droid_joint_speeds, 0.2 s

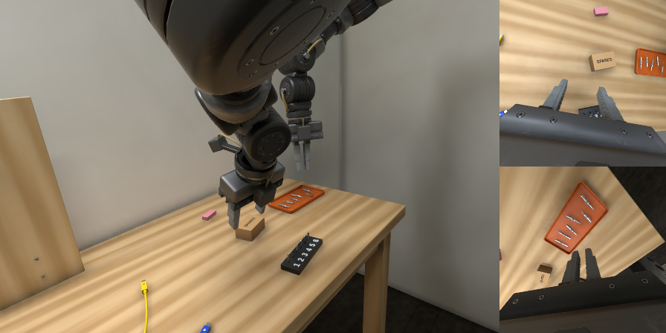R joints 76 27 -117 77 -53 2 19, 521 -246 114, -7 10 -99, -85 -53 0, 12. L joints 56 20 -90 83 -39 -34 -76, 551 50 108, 35 -32 -88, -47 -88 13, 56. Torso joints 946. Base. Camera 300 503 369, 44 -85 -30, -90 -43 -9

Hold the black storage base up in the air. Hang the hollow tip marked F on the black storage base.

[0.00, -0.34, -0.47, -0.44, 0.29, 0.42, -1.01, 0.89, 0.19, 0.04, -0.48, -0.06, 0.15, 0.84, -1.45, 0.49, -0.005, 0.000, 0.000, 0.00]
